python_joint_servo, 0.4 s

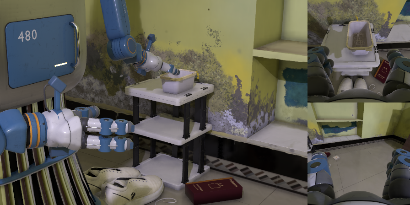R joints 52 94 13 95 67 53 -102, 380 -48 537, 43 90 -7, 90 -43 -1, 115, tips 0 -72 116, 15 70 117, -15 70 117. L joints 112 85 22 87 163 68 -108, -5 674 450, 0 89 -45, 100 0 0, 105, tips 0 64 116, 15 -63 117, -15 -63 117. Torso joints 27. Camera 954 -709 844, -55 78 -29, 82 58 1
right.servo_j([0.912, 1.642, 0.226, 1.653, 1.168, 0.918, -1.780])
right.gripper.move(0.115)
right.move_thumb(0.000, -0.072, 0.116)
right.move_index(0.015, 0.070, 0.117)
right.move_middle(-0.015, 0.070, 0.117)
left.servo_j([1.952, 1.485, 0.380, 1.520, 2.848, 1.193, -1.890])
left.gripper.move(0.105)
left.move_thumb(0.000, 0.064, 0.116)
left.move_index(0.015, -0.063, 0.117)
left.move_middle(-0.015, -0.063, 0.117)
torso.move(0.027)

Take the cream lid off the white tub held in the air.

left.servo_j([1.871, 1.738, 0.366, 1.101, 2.766, 1.203, -1.801])
left.gripper.move(0.099)
left.move_thumb(0.000, 0.062, 0.116)
left.move_index(0.015, -0.059, 0.118)
left.move_middle(-0.015, -0.059, 0.118)
